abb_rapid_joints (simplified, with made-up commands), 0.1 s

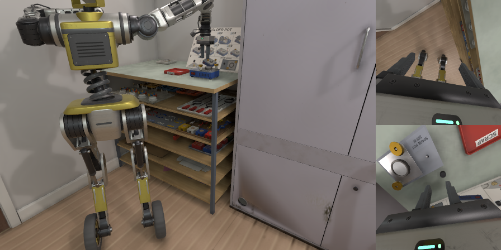R joints -13 116 -15 78 -57 70 48, 353 -593 958, 0 1 -100, 91 40 1, 36. L joints 102 15 -90 95 -78 92 -100, 403 -1 1003, 0 0 -100, 0 -100 0, 110. Torso joints 384. Base. Camera -1044 -118 1156, 88 -22 -41, -26 -97 -3
T_ROB_R: MoveAbsJ [-12.8,115.6,-14.6,78.2,-57.4,70.0,48.0], v10, fine, tool0;
T_ROB_R: g_MoveTo 36.0;
T_ROB_L: MoveAbsJ [102.1,14.9,-90.3,95.2,-78.0,91.7,-99.6], v10, fine, tool0;
T_ROB_L: g_MoveTo 110.0;
Set_torso [384.1];
Set_base [0.0,0.0,0.0];

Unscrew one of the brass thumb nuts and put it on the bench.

T_ROB_R: MoveAbsJ [-3.7,119.0,-27.4,82.1,-54.0,67.3,68.0], v600, fine, tool0;
Set_base [-0.1,0.0,0.0];
